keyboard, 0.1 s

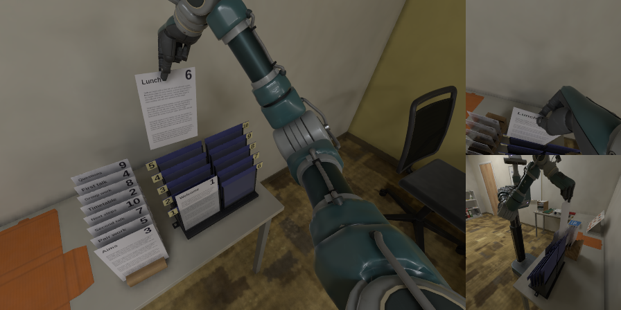R -164 214 508, -34 93 -12, -42 -4 91, 0, tips 15 41 124, 17 52 126, 6 44 63, -10 42 56, -22 41 51. Base. Camera 770, 0 69 73, 100 0 0

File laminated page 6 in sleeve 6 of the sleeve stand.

> d29 f3 w3
